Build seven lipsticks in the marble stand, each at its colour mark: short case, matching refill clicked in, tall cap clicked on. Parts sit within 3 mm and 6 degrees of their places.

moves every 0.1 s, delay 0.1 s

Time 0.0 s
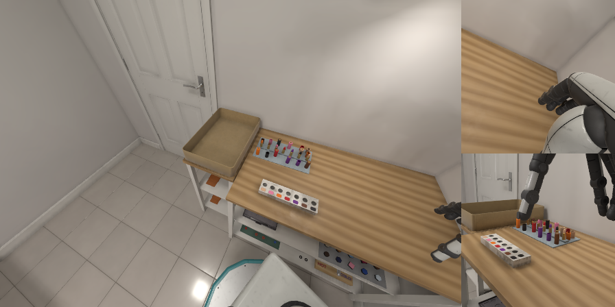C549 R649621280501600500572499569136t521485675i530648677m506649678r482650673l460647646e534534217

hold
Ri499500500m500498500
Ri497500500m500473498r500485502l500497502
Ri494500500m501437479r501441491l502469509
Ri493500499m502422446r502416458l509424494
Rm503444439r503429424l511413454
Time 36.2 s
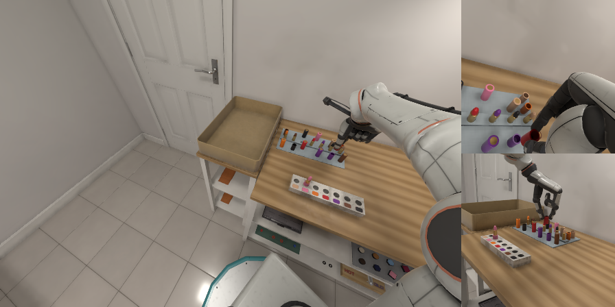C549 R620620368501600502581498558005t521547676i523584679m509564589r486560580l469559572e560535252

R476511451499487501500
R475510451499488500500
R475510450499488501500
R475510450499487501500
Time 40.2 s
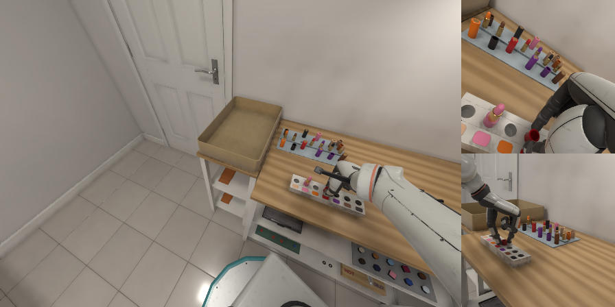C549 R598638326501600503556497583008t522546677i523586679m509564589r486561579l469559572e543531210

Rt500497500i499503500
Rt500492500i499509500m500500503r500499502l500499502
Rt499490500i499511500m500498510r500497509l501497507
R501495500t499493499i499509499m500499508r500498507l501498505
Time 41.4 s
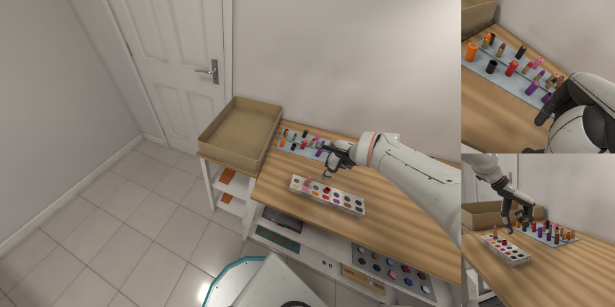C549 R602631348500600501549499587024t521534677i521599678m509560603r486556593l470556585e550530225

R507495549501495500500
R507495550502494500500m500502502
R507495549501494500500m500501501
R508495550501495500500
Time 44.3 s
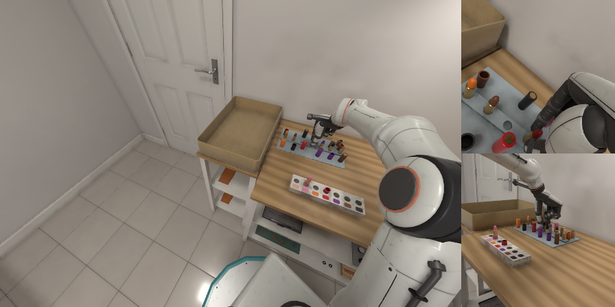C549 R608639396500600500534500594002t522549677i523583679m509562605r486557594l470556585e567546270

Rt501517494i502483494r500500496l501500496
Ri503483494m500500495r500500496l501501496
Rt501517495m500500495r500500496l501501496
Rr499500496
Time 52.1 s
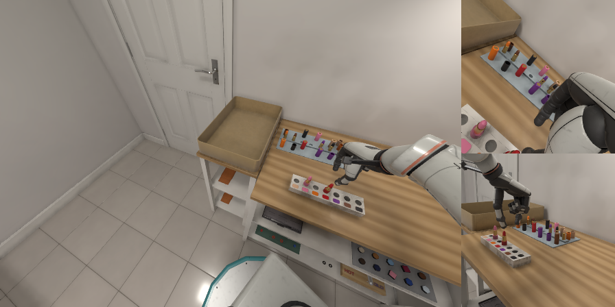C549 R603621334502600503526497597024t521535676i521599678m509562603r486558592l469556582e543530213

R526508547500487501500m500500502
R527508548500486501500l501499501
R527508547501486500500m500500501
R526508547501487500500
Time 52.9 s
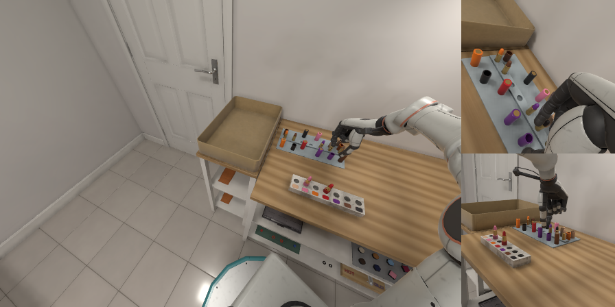C549 R623627372500600499490501599024t521535676i521599678m509562605r486557594l470555585e572540256

R504502506
hold
hold
hold
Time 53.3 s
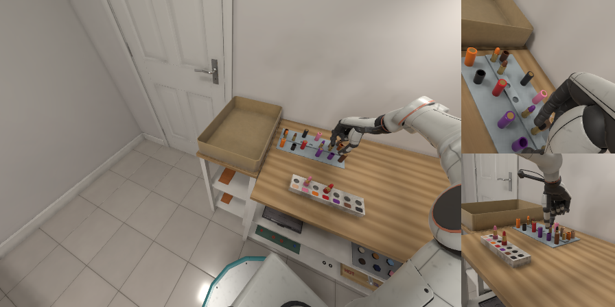C549 R624628375500600500489500599024t521535676i521599678m509562605r486557594l470555585e575542260

hold
hold
R500498498
hold
hold
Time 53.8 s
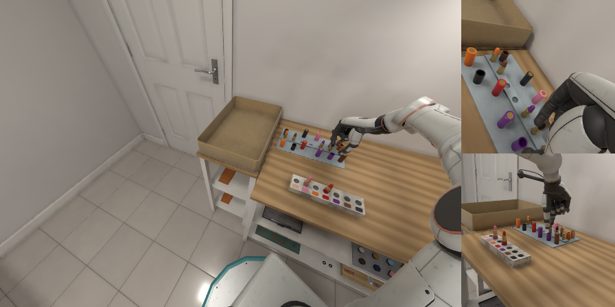C549 R624628374500600500489500599024t521535676i521599678m509562605r486557594l470555585e575542259

hold
R500506499t500504500i500494500
R499513499
R499520499t500504500i500494500
R500522499t500504500i500494500
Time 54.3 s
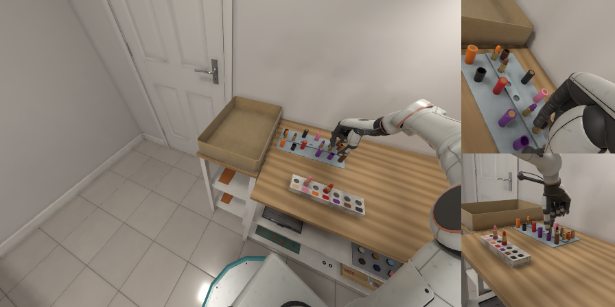C549 R624631375500600500489500599019t521538676i522595678m509562605r486557594l470555585e575542260

R500519499i500494500
R500512499t499503500i500494500
R500505499t500504500i501493500
Rt500504500i501494500
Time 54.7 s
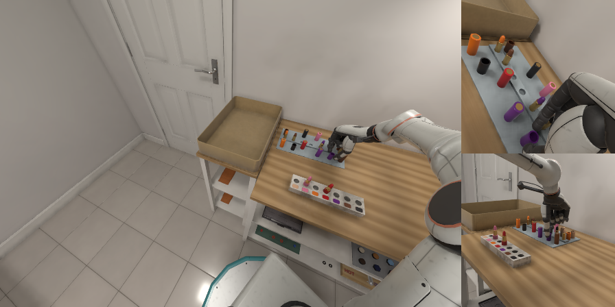C549 R624639375500600500489500599012t521541676i522588679m509562605r486557594l470555585e577544262

Rt500504500i501493500
Rt500501500i500497499
Rt501505499i501493498m500500499r500501498l500500499
Rt501510497i501490496m500499495r500500496l501500496
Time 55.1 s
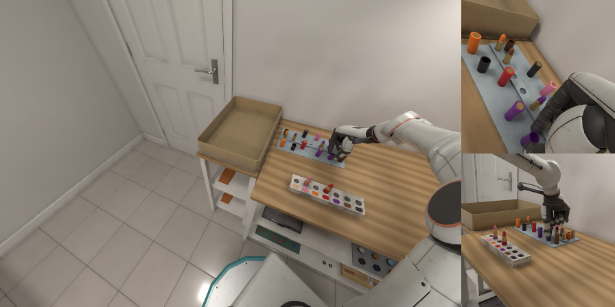C549 R624639375500600500489500599008t521544677i523583679m509562605r486557594l470555585e577544262

Rt501513496i502488496r500500496
Rm500500495r500500496l501501496
R499498499t501514497i502487496m500500495r500500496l501501496
R499494499t501513497r500500496
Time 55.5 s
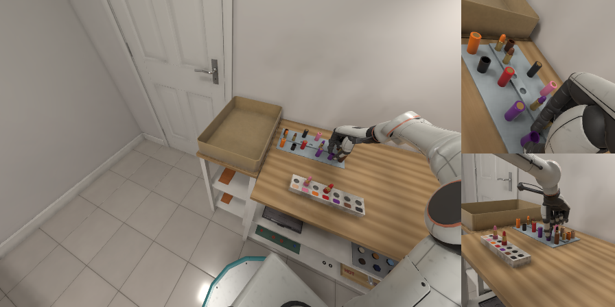C549 R624639375500600500489500599006t522545676i523582678m509561600r486557590l470556581e577544262

R499489498m500500496r500501496l500501497
R498489493m500500496r500501496l500501497
R496493485
R492495472500502500500m500500496r499501496l500501497
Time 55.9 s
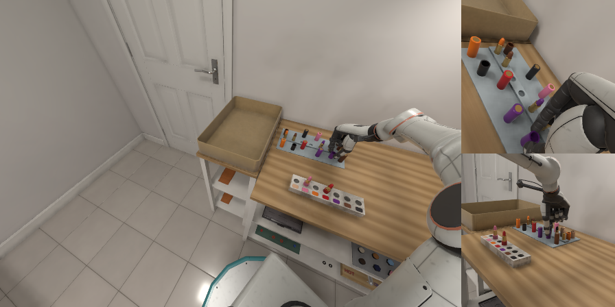C549 R624636374500600500489500599006t522545677i522582678m509562595r486557585l470557576e576543260

R488494462500504500500
R485493455500504500500m500501496r499501497l500501498
R485493453500504500500r500502498l500501498
R484493451500504501500
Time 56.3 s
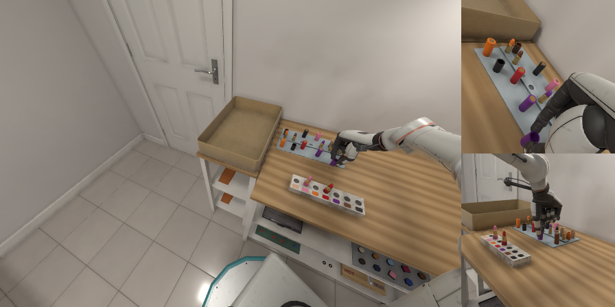C549 R619634359501600501494499600006t522545677i522582678m509562591r486558581l469558573e568535248

R484493451500504501500
R485494452499504501500m500501499r499502499
R484494452499504501500
R486495458499503501500
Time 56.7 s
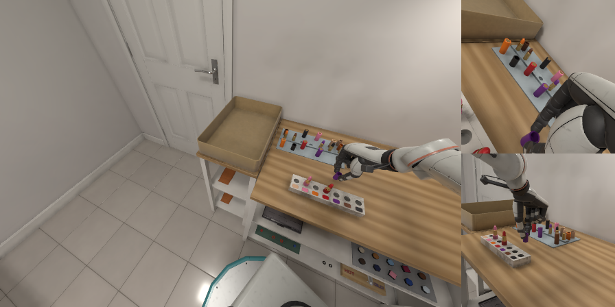C549 R613632341501600503500497600006t522545677i522582678m509563590r486560580l469559572e556530231

R488497465498502501500
R492501476498501501500
R496504487
hold
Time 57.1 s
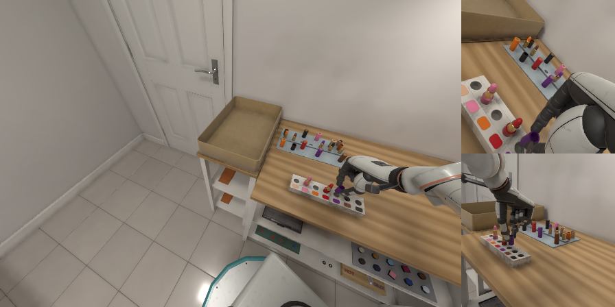C549 R607631324500600504504496600007t522545677i522582678m509564589r485561579l469559572e545530219

hold
R500500499499500500500
hold
hold
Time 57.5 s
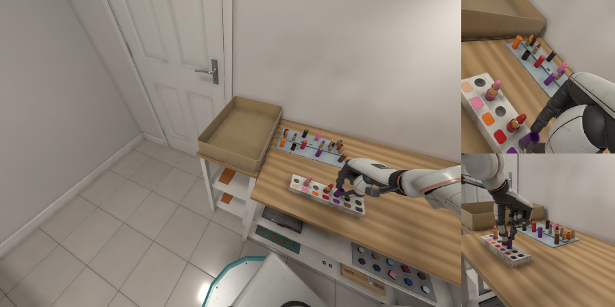C549 R607632323500600502504498600007t522545677i522582678m509564589r485561579l469559572e545530219

R501501500
R501503500499500500500
R500504500
R500504499
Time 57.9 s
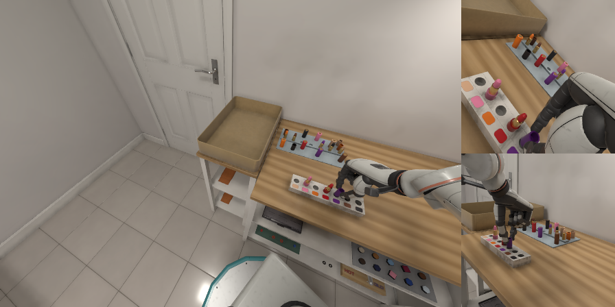C549 R607633323500600502504498600007t522545677i522582678m509564589r485561579l469559572e546530219

R500504499
R500505499
R500505499
R500504499
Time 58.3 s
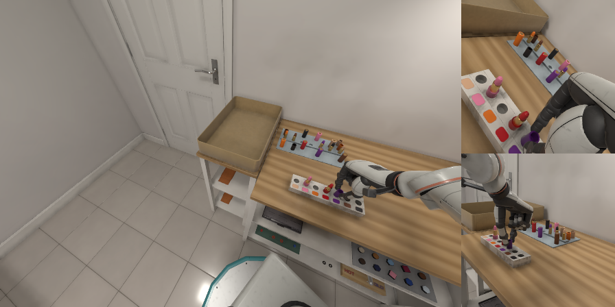C549 R607635323500600501504499600007t522545677i522582678m509564589r485561579l469559572e546530220

R500504499
R500504500
R500505500t500513496
R500504499
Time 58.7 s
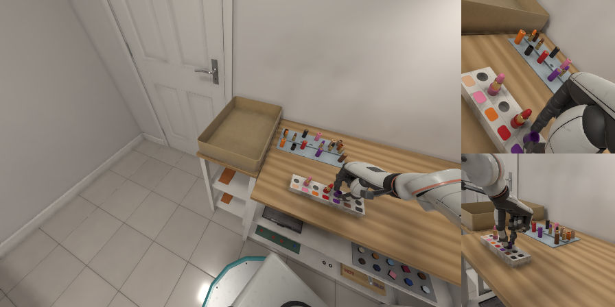C549 R607637323500600501504499600007t522545677i522582678m509564589r485561579l469559572e547530221

hold
R500500499
hold
hold
R500499499t500506498i501493498
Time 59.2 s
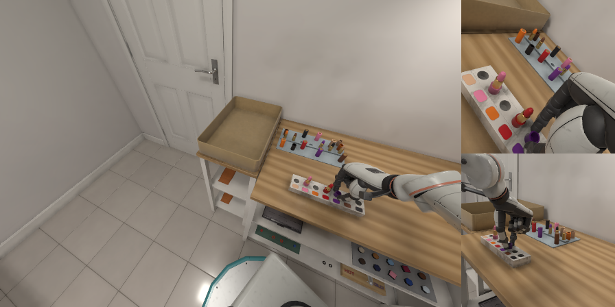C549 R607638323500600501504499600007t521545676i522582678m509564589r485561579l469559572e547529221

Rt500499500i500499500
R500499500i500501500
Rt500499500i500502500
R500499499t500498500i500502500
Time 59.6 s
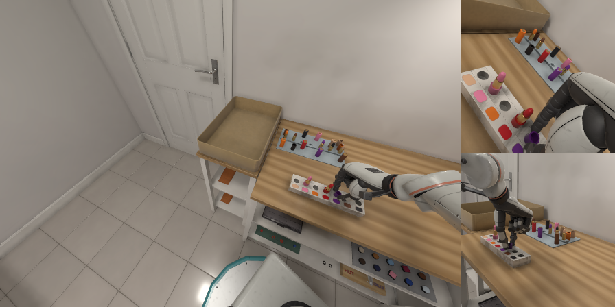C549 R607638323500600501504499600009t521543676i522583679m509564589r485561579l469559572e547530221

Rt500498500i499503500
Rt501492500i499511499m500498506r500498505l501498505
R500499500t500490500i499514499m500499506l500498504
R500494500t500493500m499498511r500498510l501497508
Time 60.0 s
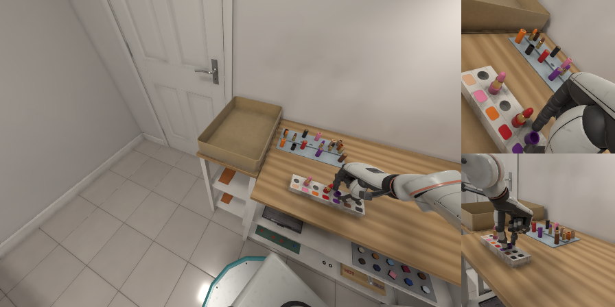C549 R607638323500600501504499600017t521538676i522590678m509563592r485560582l469558574e547530221

R500488500t500499500m499500507r500498507l501499505
R502482509i500501500m500501506r500500505
R504481520500499500500m500500503r500500503l501500502
R506485534500497500500m500499505r500500503l500500502
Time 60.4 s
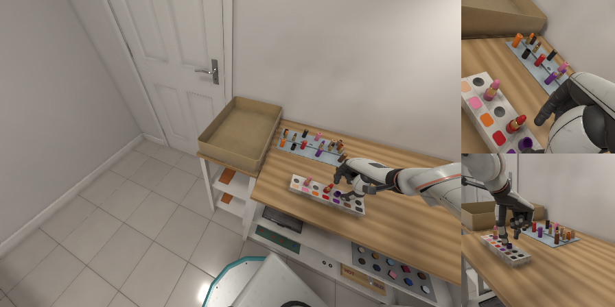C549 R608632326500600502504498600025t521535676i522599678m509562601r486558590l469556580e547530221

R507491544500497500500m500500503l500500502
R508495549500497500500m500500503r500499502l500500503
R508497549500497500500l501500502
R509497549501497500500
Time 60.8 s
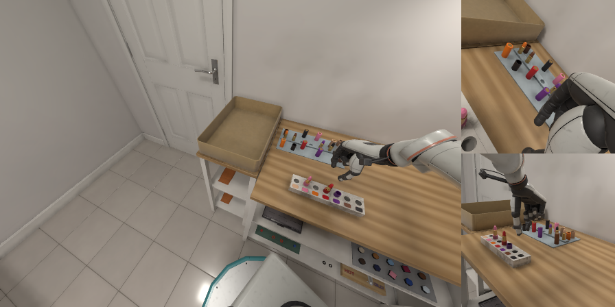C549 R611628345500600500499500600024t521535676i522599678m509561605r486557593l469556583e556530232

R508498549502497499500
R508497549502497499500
R508497549502497500500
R509497549502497500500
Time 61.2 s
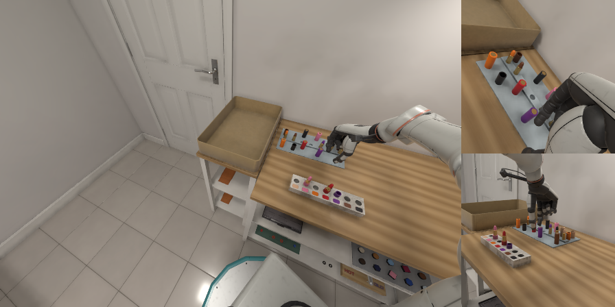C549 R614628366500600499494501600024t521535676i522599678m509561605r486557593l470556584e566535248

R508498548502497499500
R507497542502497499500
R506497535
R505499525502499500500
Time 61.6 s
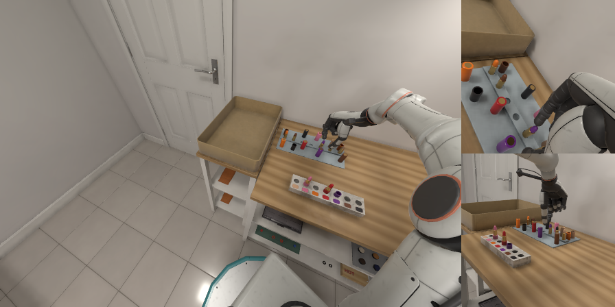C549 R618627386500600499490501599024t521535676i522599678m509561605r486557593l470556584e574544264

R502501514
R501500506
hold
hold
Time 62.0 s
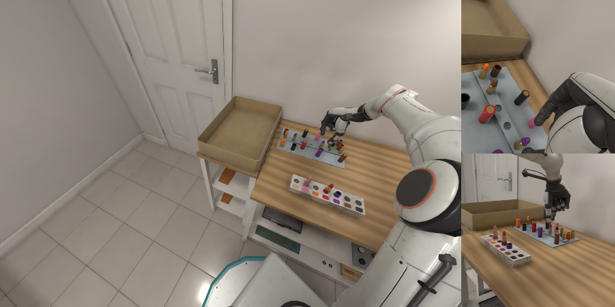C549 R619627392500600500489500599024t521535676i522599678m509561605r486557593l470556584e577549271

hold
R500505499t500504500i500496500
R500512499
R500520498t500504500i500496500
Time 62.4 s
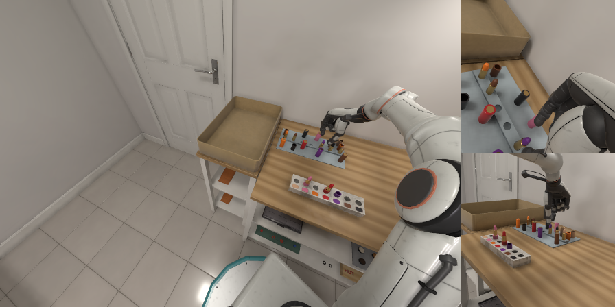C549 R619629392500600500489500599021t521537676i522597678m509561605r486557593l470556584e577549270

R500522498t500503500i500496500
R500518498t500503500i500496500
R500511498t500503500i500496500
R500505499t500504500i500496500
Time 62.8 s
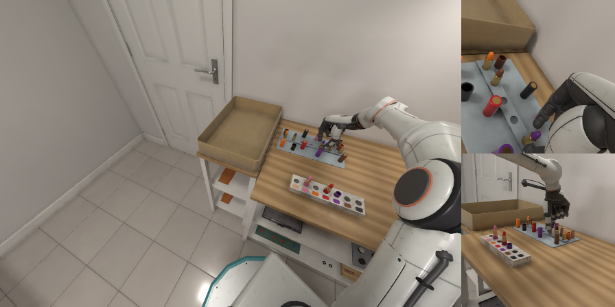C549 R619638392500600500489500599015t522541676i522593678m509561605r486557593l470556584e577550272

Ri500496500
Rt500503500i500496500
Rt500503500i500495500
Rt500504500i500495500
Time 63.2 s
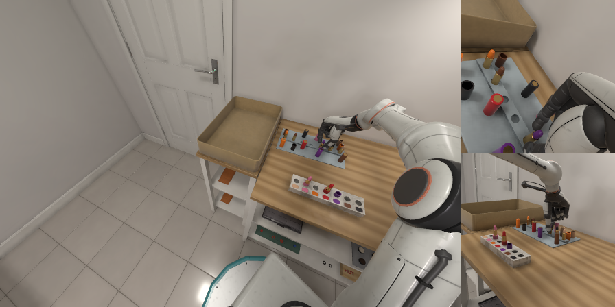C549 R619639392500600500489500599009t522545676i522588678m509561605r486557593l470556584e577550272

Ri500495500
Rt499504500i500495500
Rt499504500i500495500
Rt499500500i500498500
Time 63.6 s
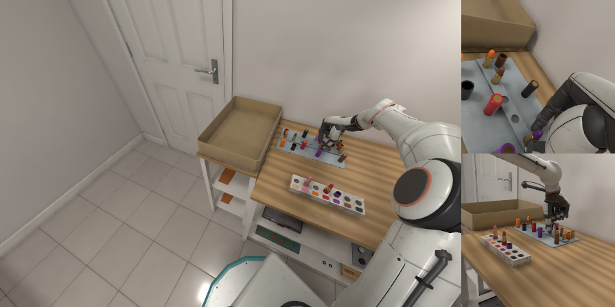C549 R619639392500600500489500599003t521548677i522583679m509561605r486557593l470556584e577550272

Rt501506498i501493497m500500498r500500499l500500499
R500498499t502513496i502487495m500499495r500500496l501500496
R500492499t503518494i503484494
R499484498t502517495m500500495r500500496l501501496
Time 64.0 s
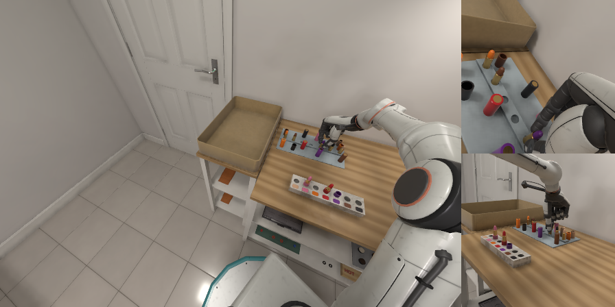C549 R619638392500600500489500599001t521549676i523581678m509561602r486557591l470556582e577550272

R498474493t502517495i503484495m500500495r500500496l501501497
R498469485500501500500r500501496l501501497
R496471472500502500500i502484494m500500496r500501496l500501497
R494480460500503500500m500500496r500501496l500501497
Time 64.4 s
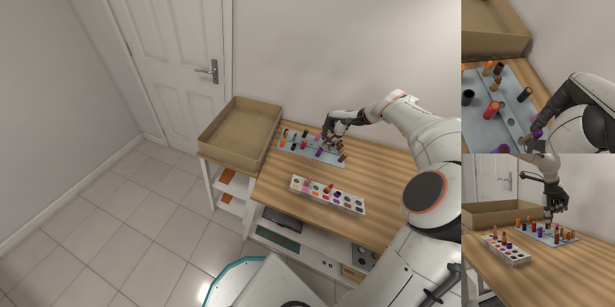C549 R618627387500600501490499600000t522550676i523581678m509561597r486557586l470557577e575547268

R492490452500503500500
R492496447500503500500m500500496r500501496l500501497
R491500445499503501500
R491501445499504501500m500501497r500502497l500501498
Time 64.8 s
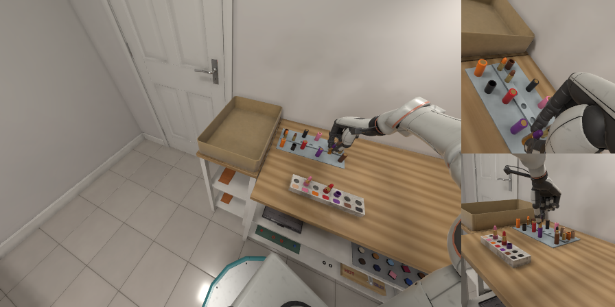C549 R614624367501600503495498600000t522550676i523581678m509562592r486558582l469559574e567536251

R491501445499503500500
R491501445499503500500m500502498r499502499
R491501446499503501500
R491501446498503501500
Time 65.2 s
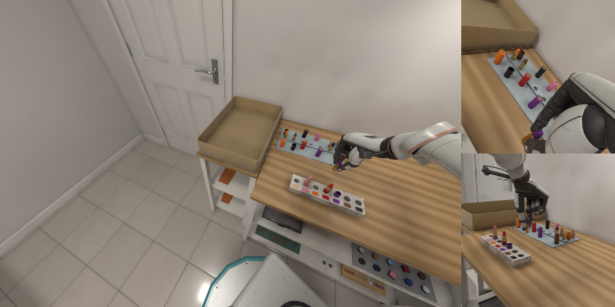C549 R611624344501600504501496600001t522550676i523581678m509563590r486560580l469559573e556530233

R492502450498502501500
R493503458498502501500
R496505473
R498506485
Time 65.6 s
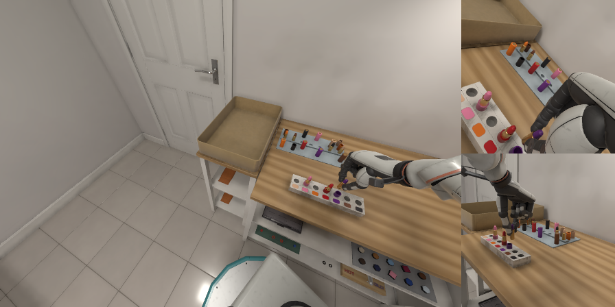C549 R607625326501600504504496600001t522550676i523581678m509564590r486560580l469559573e545530219

R500505494
R500502497
hold
hold
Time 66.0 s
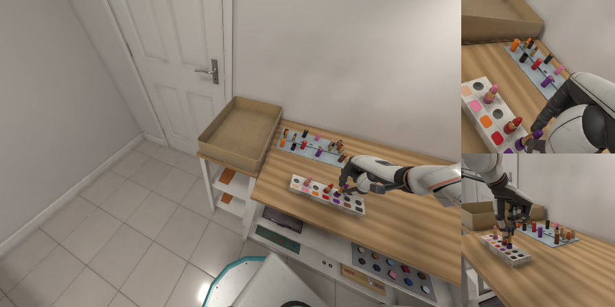C549 R607627322500600502505498600001t522550676i523581678m509564590r486560580l469559573e543530217

hold
R500501499
R500503498500500499500
R500504498
R499504499
